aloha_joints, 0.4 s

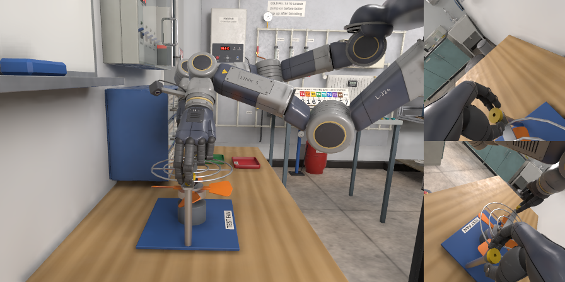R joints 24 76 -79 47 108 -83 -84, 573 -115 166, 0 -1 -100, -22 98 -1, 26, tips 15 27 124, 24 66 125, 7 70 126, -10 43 56, -22 41 51. L joints -32 55 20 55 -56 -110 88, 574 123 166, 0 -1 -100, -7 -100 1, 25, tips 15 -27 124, 25 -66 125, 6 -68 125, -10 -43 56, -22 -41 51. Torso joints 536. Base. Camera 521 693 359, 1 -98 -21, -100 -1 2
[-0.564, 0.956, 0.357, 0.964, -0.976, -1.920, 1.541, 0.26, 0.015, -0.027, 0.124, 0.025, -0.066, 0.125, 0.006, -0.068, 0.125, -0.010, -0.043, 0.056, -0.022, -0.041, 0.051, 0.426, 1.323, -1.378, 0.823, 1.890, -1.452, -1.463, 0.27, 0.015, 0.027, 0.124, 0.024, 0.066, 0.125, 0.007, 0.070, 0.126, -0.010, 0.043, 0.056, -0.022, 0.041, 0.051, 0.536, 0.000, 0.000, 0.000]

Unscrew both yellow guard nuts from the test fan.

[-0.569, 0.700, 0.310, 1.408, -0.739, -1.651, 0.812, 0.34, 0.015, -0.023, 0.124, 0.024, -0.070, 0.125, 0.006, -0.071, 0.125, -0.010, -0.041, 0.061, -0.021, -0.039, 0.056, 0.682, 1.301, -1.516, 1.315, 1.573, -0.967, -0.484, 0.35, 0.015, 0.023, 0.124, 0.024, 0.072, 0.125, 0.006, 0.072, 0.124, -0.010, 0.041, 0.064, -0.022, 0.039, 0.056, 0.536, 0.000, 0.000, 0.001]
